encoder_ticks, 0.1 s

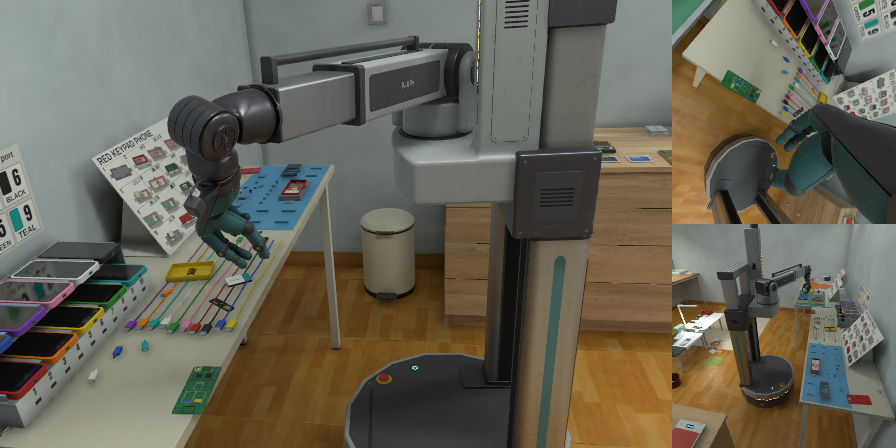R joints -58 93 165 -16 -112 71, 371 478 1024, -54 -18 -82, 79 -44 -42, 31, tips 16 23 122, 24 69 123, 6 69 123, -9 32 79, -18 32 70. Torso joints 708. Base. Camera 159 1234 1405, 9 -91 -40, -99 -7 -7
1385,3106,165,1869,773,2855,31,16,23,122,24,69,123,6,69,123,-9,32,79,-18,32,70,708,0,0,2048

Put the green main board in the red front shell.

1385,3105,165,1870,774,2855,27,16,25,121,24,68,123,6,68,123,-9,31,77,-18,33,71,708,0,0,2048
